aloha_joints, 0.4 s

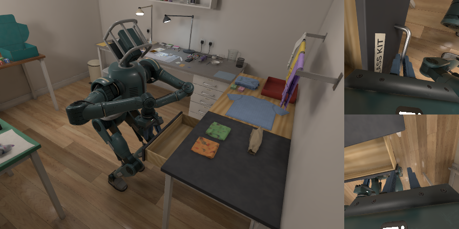R joints 119 63 -106 118 -74 93 54, 387 -265 906, 1 0 -100, -1 -100 0, 31. L joints 77 9 -122 130 36 -91 43, 273 29 663, 45 -1 -89, -89 0 -45, 10. Torso joints 247. Base. Camera 858 -915 1592, -38 73 -57, 86 50 6
[1.347, 0.159, -2.138, 2.277, 0.626, -1.594, 0.744, 0.09, 2.070, 1.093, -1.842, 2.055, -1.296, 1.617, 0.944, 0.28, 0.247, 0.000, 0.000, 0.000]

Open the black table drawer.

[1.343, 0.161, -2.138, 2.280, 0.640, -1.591, 0.742, 0.18, 2.070, 1.093, -1.841, 2.055, -1.295, 1.618, 0.944, 0.28, 0.247, 0.000, 0.000, 0.000]
